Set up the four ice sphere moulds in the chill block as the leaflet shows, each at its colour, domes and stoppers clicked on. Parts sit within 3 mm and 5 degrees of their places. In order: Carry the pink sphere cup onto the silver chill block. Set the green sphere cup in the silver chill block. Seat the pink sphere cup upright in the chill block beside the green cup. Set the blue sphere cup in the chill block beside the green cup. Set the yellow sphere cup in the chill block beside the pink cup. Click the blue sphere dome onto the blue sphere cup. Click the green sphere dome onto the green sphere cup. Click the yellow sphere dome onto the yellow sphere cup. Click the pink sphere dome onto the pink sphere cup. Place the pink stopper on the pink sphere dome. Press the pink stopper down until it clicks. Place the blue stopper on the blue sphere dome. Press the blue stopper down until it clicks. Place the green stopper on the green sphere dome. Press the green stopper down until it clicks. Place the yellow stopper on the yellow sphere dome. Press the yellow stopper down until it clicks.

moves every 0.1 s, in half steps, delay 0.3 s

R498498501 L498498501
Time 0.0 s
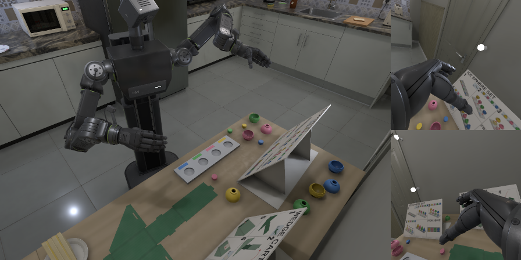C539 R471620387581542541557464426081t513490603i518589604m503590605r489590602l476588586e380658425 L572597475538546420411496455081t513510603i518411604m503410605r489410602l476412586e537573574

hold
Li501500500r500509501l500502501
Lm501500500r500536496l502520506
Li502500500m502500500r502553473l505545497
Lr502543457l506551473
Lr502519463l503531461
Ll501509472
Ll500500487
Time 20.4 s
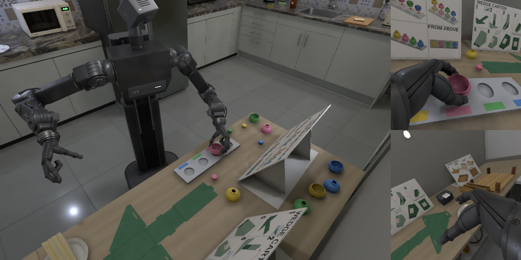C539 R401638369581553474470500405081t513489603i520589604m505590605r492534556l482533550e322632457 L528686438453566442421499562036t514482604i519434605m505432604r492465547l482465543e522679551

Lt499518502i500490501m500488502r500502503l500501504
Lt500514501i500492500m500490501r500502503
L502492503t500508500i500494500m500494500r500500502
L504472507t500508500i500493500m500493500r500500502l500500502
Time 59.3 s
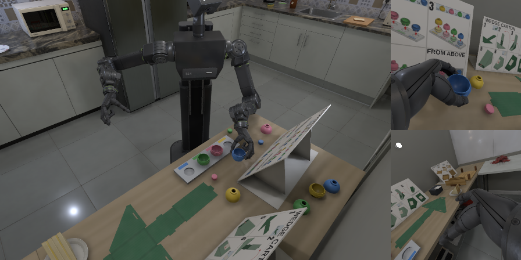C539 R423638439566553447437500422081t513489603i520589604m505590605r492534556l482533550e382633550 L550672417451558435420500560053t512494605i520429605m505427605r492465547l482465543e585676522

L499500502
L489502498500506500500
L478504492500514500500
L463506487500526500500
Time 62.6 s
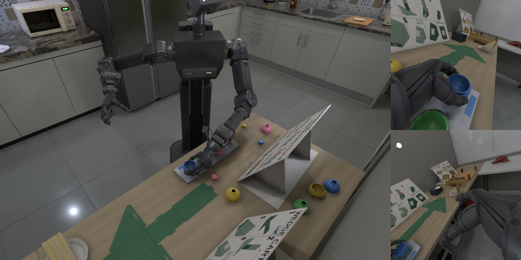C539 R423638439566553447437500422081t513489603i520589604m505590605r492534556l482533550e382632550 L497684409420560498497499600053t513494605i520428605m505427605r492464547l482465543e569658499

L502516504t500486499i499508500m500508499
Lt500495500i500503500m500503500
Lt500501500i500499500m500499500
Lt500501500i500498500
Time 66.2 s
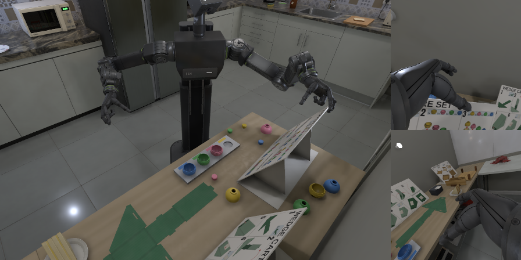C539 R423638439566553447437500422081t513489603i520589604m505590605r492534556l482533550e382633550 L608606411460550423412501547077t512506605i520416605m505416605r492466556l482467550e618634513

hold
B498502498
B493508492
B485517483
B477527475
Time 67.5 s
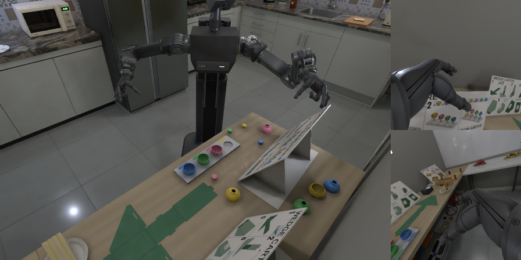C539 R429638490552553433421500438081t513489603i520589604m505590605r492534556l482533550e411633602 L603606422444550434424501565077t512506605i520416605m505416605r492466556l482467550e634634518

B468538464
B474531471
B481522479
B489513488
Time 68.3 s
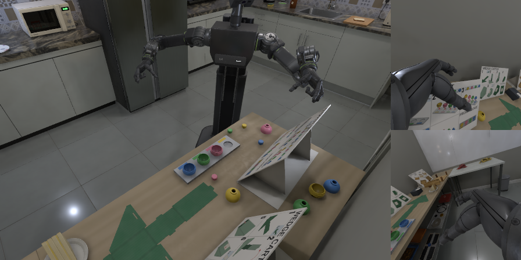C539 R439638522542553426413500451081t513489603i520589604m505590605r492534556l482533550e441632640 L602606429435550443434501575077t512506605i520416605m505416605r492466556l482467550e647634520

B493536478
B491545473
B490552468
B490558463
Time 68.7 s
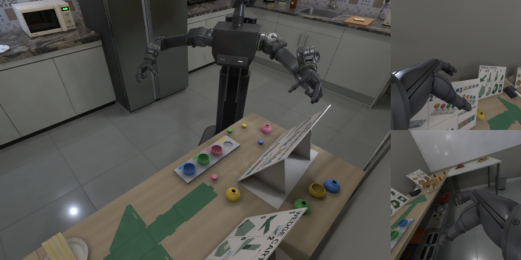C539 R444638527539553425411500454081t513489603i520589604m505590605r492534556l482533550e452633644 L603606427433550446438501578077t512506605i520416605m505416605r492466556l482467550e653634516

B489563460
B488567457
B488570456
B488571456
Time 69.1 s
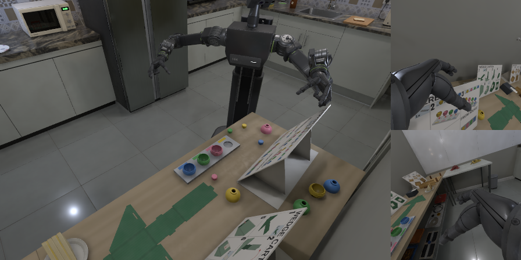C539 R462638539530553421406500465081t513489603i520589604m505590605r492534556l482533550e479633653 L608606420427550454447501585077t512506605i520416605m505416605r492466556l482467550e666634505

B488570456
B488568457
B488565459
B489560462
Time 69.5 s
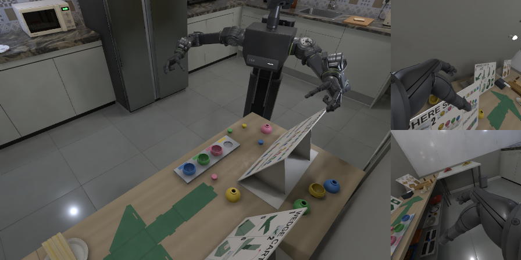C539 R483638549519553418403500478081t513489603i520589604m505590605r492534556l482533550e514633660 L612606413421550464459501591077t512506605i520416605m505416605r492466556l482467550e680634489

B490554466
B491547471
B492539476
B494530481
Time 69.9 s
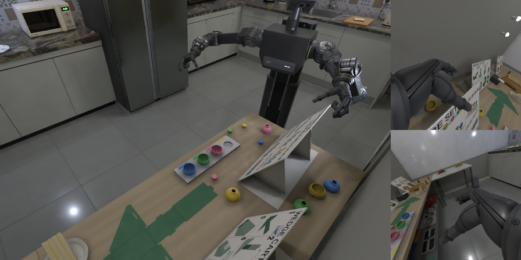C539 R499638555511553416401500487081t513489603i520589604m505590605r492534556l482533550e545633663 L615606407418550472468500595077t512506605i520416605m505416605r492466556l482467550e691634474

B496520487
B498510493
hold
hold
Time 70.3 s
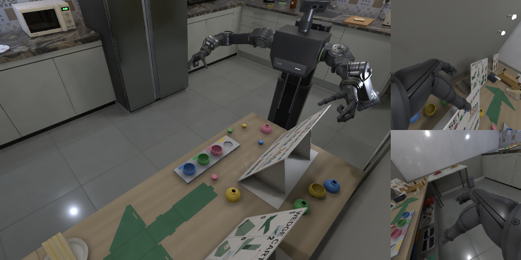C539 R510638557506553416400500493081t513489603i520589604m505590605r492534556l482533550e561633663 L616606403416550477473500596077t512506605i520416605m505416605r492466556l482467550e696634466

hold
hold
hold
hold
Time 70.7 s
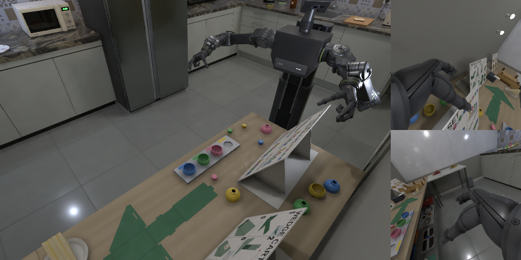C539 R509638558506553416400500493081t513489603i520589604m505590605r492534556l482533550e562633663 L615606403417550477474501596077t512506605i520416605m505416605r492466556l482467550e696634465

hold
hold
L505512485501500496500
L508528463502502491500
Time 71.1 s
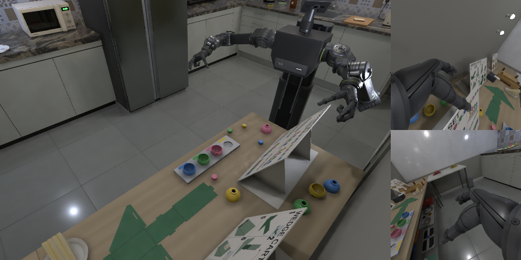C539 R509638558506553416400500493081t513489603i520589604m505590605r492534556l482533550e562633663 L616606403417550477473501596077t512506605i520416605m505416605r492466556l482467550e696634465

L511552436503502487500
L513570417504502483500
L516590413505502478500
L516604417507504476500
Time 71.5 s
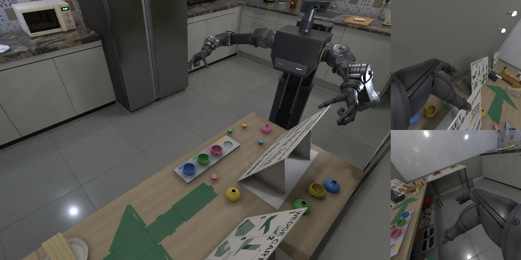C539 R509638558506553416400500493081t513489603i520589604m505590605r492534556l482533550e562633663 L616611397419554478474501597077t512506605i520416605m505416605r492466556l482467550e695633465

L516616431507504476500
L512624444505502476500
L507630456505502476500
L504634460505502476500
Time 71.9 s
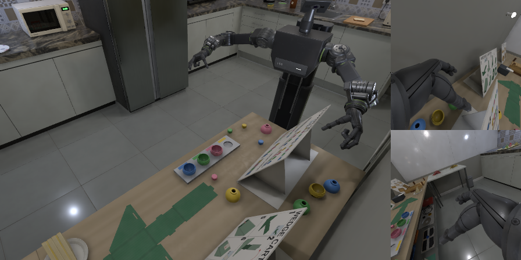C539 R509638558506553416400500493081t513489603i520589604m505590605r492534556l482533550e562633663 L618626384425564482477500597077t512506605i520416605m505416605r492466556l482467550e692633465

L501634465505502478500
L499630467504502479500
L496612474502502481500
L498590480503500485500
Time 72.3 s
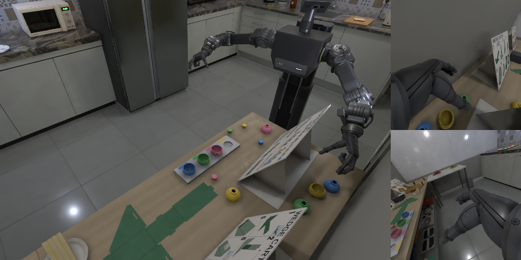C539 R509638558506553416400500493081t513489603i520589604m505590605r492534556l482533550e562633663 L619648377434573486478500598077t512506605i520416605m505416605r492466556l482467550e686635466

L500556490
hold
L502508500500500498500
hold
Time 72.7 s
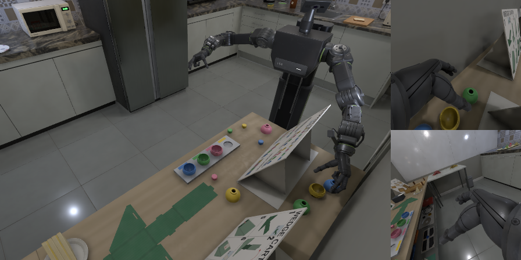C539 R509638558506553416400500493081t513489603i520589604m505590605r492534556l482533550e562633663 L618664373440579488479500598077t512506605i520416605m505416605r492466556l482467550e678635467

hold
hold
hold
hold
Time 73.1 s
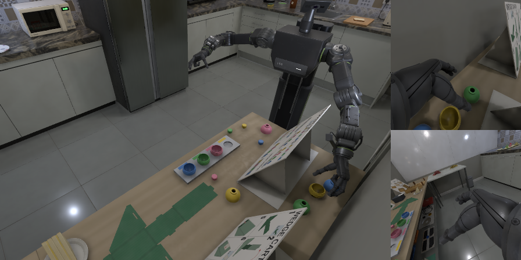C539 R509638558506553416400500493081t513489603i520589604m505590605r492534556l482533550e562633663 L618665373441580488479500598077t512506605i520416605m505416605r492466556l482467550e677634467

L503498503
L503498505
hold
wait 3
L509514512
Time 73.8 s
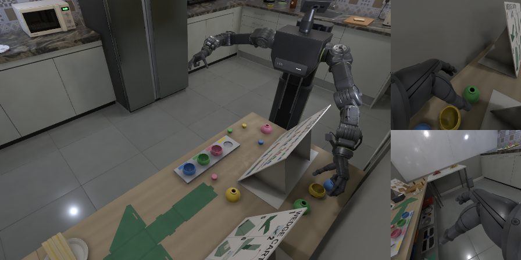C539 R509638558506553416400500493081t513489603i520589604m505590605r492534556l482533550e562633663 L618665373441580488479500598077t512506605i520416605m505416605r492466556l482467550e678635467

L520532524
L531560540e570560511
L539580549500500500500
L539592549
L531590540
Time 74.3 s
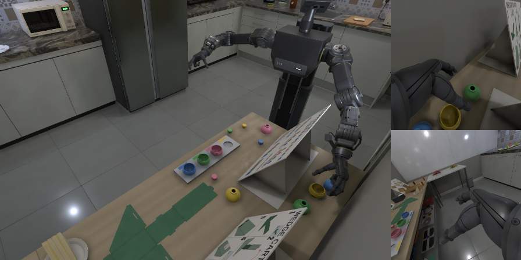C539 R509638558506553416400500493081t513489603i520589604m505590605r492534556l482533550e562633663 L621670376441580487479500598077t512506605i520416605m505416605r492466556l482467550e683640468

L518576525
L509560512t500497500i500503500m500503500
L503538505t500492500i500508500m500508500
L503520503t500489500i500511500m500512500
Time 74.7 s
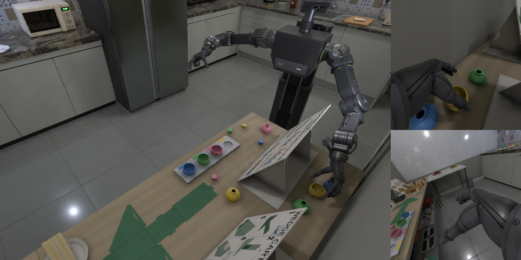C539 R509638558506553416400500493081t513489603i520589604m505590605r492534556l482533550e562633663 L626683382441580487479500598077t512506605i520416605m505416605r492466556l482467550e693649471

Lt500489500i500511500m500512500
L502500502t500490500i500511500m500511500
Lt500501500i500499500m501500500
L502496502t500493500i500501500m500502499r500500499l500500499
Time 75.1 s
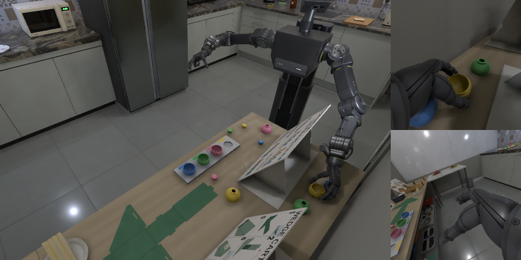C539 R509638558506553416400500493081t513489603i520589604m505590605r492534556l482533550e562633663 L626689383441580487479500598058t513496605i520426606m505426605r492466556l482467550e692651472

L502478502t501484499i500504500m500505499r500500498l501500498
L502454500t501479499i500508500m500509499r500500497
L503418495t501482499l501500498
L507390492498496502500t501481498i499510499m500511498r500500498l501500498
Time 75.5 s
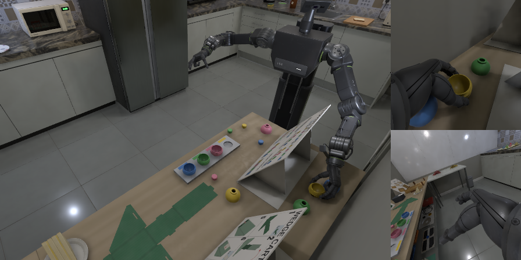C539 R509638558506553416400500493081t513489603i520589604m505590605r492534556l482533550e562633663 L626688383441580487479500598054t513494605i520428606m505427605r492466554l482467549e693651472

L508370490497488507500r500500498l500500498
L508360488497480513500r500500498l500500498e508458482
L505358487496474517500
L503356487494468520500r500500498l500500498
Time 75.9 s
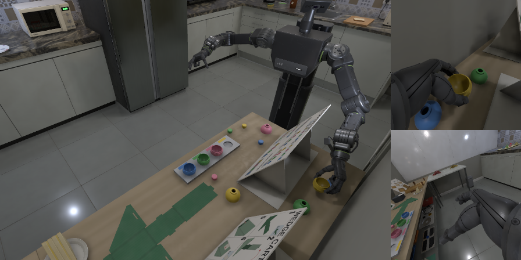C539 R509638558506553416400500493081t513489603i520589604m505590605r492534556l482533550e562633663 L627671381440579485476500597053t513494605i520429605m505428605r492467551l483467547e695647470

L499356488492466520500
L495356489490464519500
L488356490490466519500r500499498l500499499
L478358493491470516500
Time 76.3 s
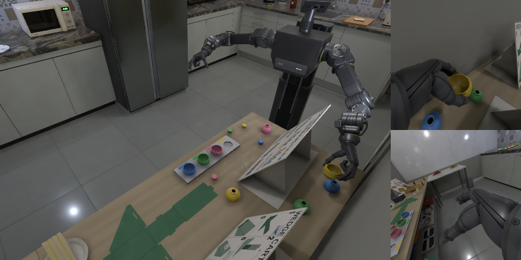C539 R509638558506553416400500493081t513489603i520589604m505590605r492534556l482533550e562633663 L627650379436572473461500592053t513494605i520429605m505428605r492467550l482467545e694640467

L467362497491474514500
L451368502492480512500e427428494
L431380511492484510500r499499499l500499499e416422498
L413394521
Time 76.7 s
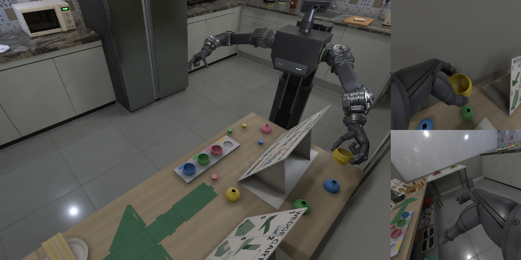C539 R509638558506553416400500493081t513489603i520589604m505590605r492534556l482533550e562633663 L623624377436564457444500583053t513494605i520429605m505428605r492466548l482466544e686632465

L393420534
L381446545498502500500
L375476554500506500500
L376496560502512498500
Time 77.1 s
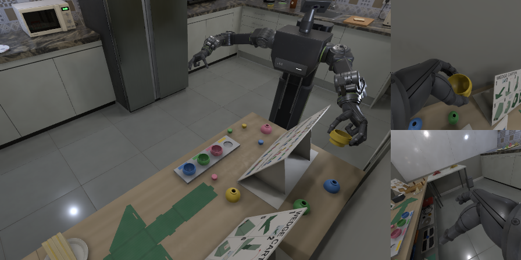C539 R509638558506553416400500493081t513489603i520589604m505590605r492534556l482533550e562633663 L611609379436560452440500580053t513494605i520429605m505428605r491465547l482465543e672620466

L379516565501516496500
L382526571503522493500
L387538574505524493500
L392546577506528490500
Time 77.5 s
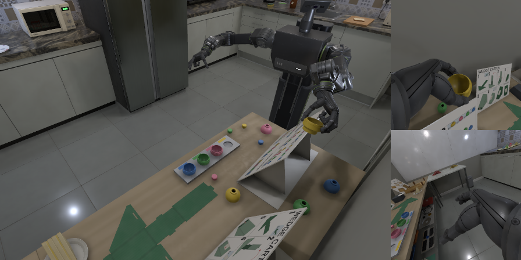C539 R509638558506553416400500493081t513489603i520589604m505590605r492534556l482533550e562633663 L587607390434562457445500584053t513494605i520429605m505428605r491465547l482465543e657614472

L398552578506530490500
L403558581506530489500
L409566581506530489500e460516531
L414572582506532489500e465516528
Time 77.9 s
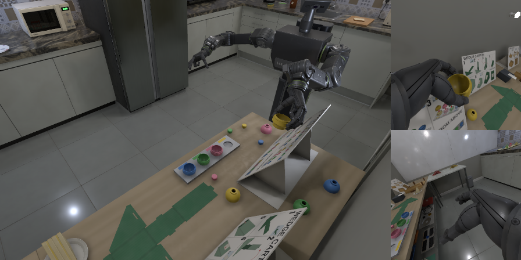C539 R509638558506553416400500493081t513489603i520589604m505590605r492534556l482533550e562633663 L571614401432566467457500590053t513494605i520429605m505428605r491465547l482465543e648615477

L422580583504532489500
L430588581504530489500
L442598580504530489500
L456606579504528489500
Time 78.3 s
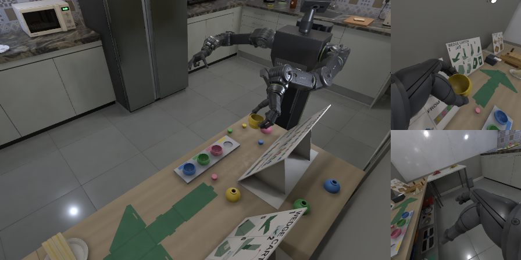C539 R509638558506553416400500493081t513489603i520589604m505590605r492534556l482533550e562633663 L554627417433572483475500597053t513494605i520429605m505428605r491465547l482465543e642618482

L472614576502526489500
L489620570502524489500
L506624564500522492500
L517626560501520494500
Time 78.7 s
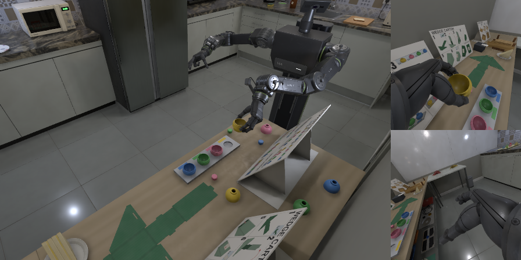C539 R509638558506553416400500493081t513489603i520589604m505590605r492534556l482533550e562633663 L547645430436576494490500600053t513494605i520429605m505428605r491465547l482465543e641628485

L528626555501516494500
L533624548501514496500e550580505
L533606540501510496500
L530586532502508498500
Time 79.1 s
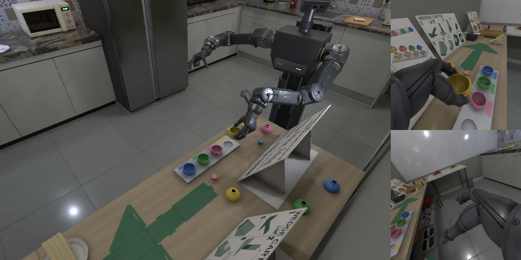C539 R509638558506553416400500493081t513489603i520589604m505590605r492534556l482533550e562633663 L549666440439579500501501600053t513494605i520429605m505428605r491465547l482465543e647644486

L521552520
hold
hold
L504502501
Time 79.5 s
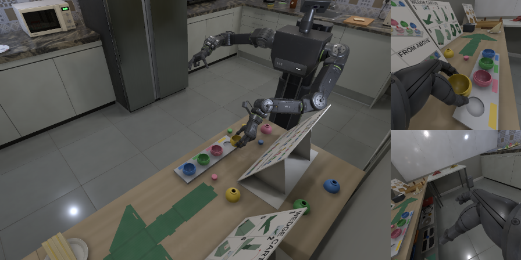C539 R509638558506553416400500493081t513489603i520589604m505590605r492534556l482533550e562633663 L553680445440580503505500600053t513494605i520429605m505428605r491465547l482465543e654654487

hold
hold
hold
hold
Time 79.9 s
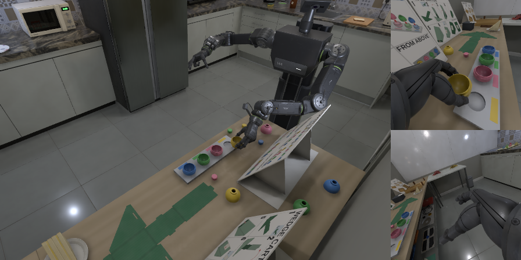C539 R509638558506553416400500493081t513489603i520589604m505590605r492534556l482533550e562633663 L553680445440580503505500600053t513494605i520429605m505428605r491465547l482465543e654654487

L503498497
hold
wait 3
L487498515500500498500
L470498531501500496500
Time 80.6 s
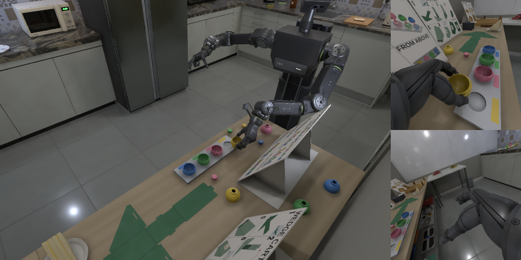C539 R509638558506553416400500493081t513489603i520589604m505590605r492534556l482533550e562633663 L553680444440580503505500600053t513494605i520429605m505428605r491465547l482465543e654654487

L454504543
L453512545501500496500
L467518534
L484522520
L495522507
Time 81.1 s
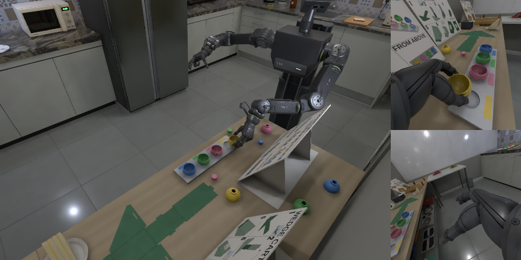C539 R509638558506553416400500493081t513489603i520589604m505590605r492534556l482533550e562633663 L548681449442581504505499600053t513494605i520429605m505428605r491465547l482465543e648652491

L500522502
L502520502
L502518502t500486499i499506500m500507499r500499500
Lt500495500i500502500m500503500
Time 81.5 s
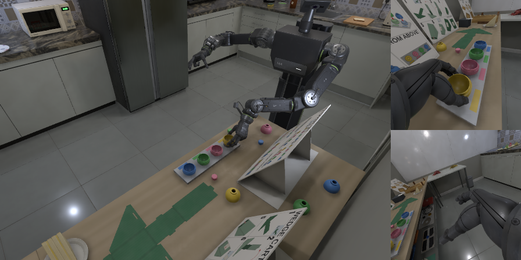C539 R509638558506553416400500493081t513489603i520589604m505590605r492534556l482533550e562633663 L545685452442582504505499600053t513494605i520429605m505428605r491465547l482465543e645652494

Lt500501500i500499500m500499500r500501500
Lt500501500i500499500m500499500r500501500
L504494501t500501500i500498500m500498500
L508476500t500502500i500497500m500498500
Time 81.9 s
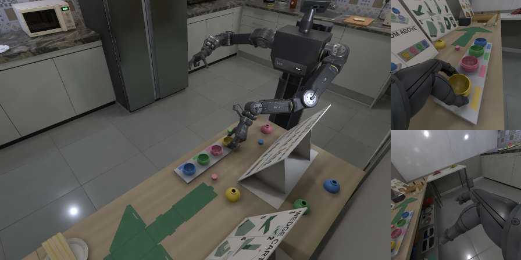C539 R509638558506553416400500493081t513489603i520589604m505590605r492534556l482533550e562633663 L545688452442582504505499600055t513495605i520428605m505428605r491464547l482465543e645653494

L512452497t500502500i500497500m500497500
L507420492t500508500i500492500m500492500r500500502l500500502e501472477
L497396484500498500500t500508500i500491500m500491500r500501505l500501503e487452478
L484378475r500501504l500502505e469430482
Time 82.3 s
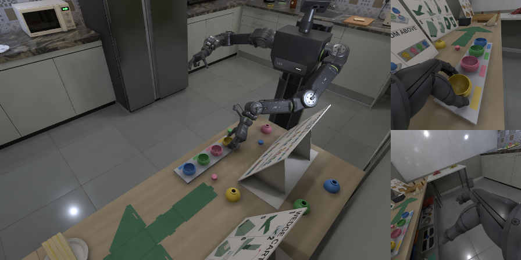C539 R509638558506553416400500493081t513489603i520589604m505590605r492534556l482533550e562633663 L545685452442582504505499600060t513498605i520425605m505425605r492465547l482465543e646653494

L475370469500498502500e459416489
L473364461501498504500r500499503l500500502e457404493
L478364456499498506500l501500501e465396489
L491364449500498508500r500500503l501500501e473396488
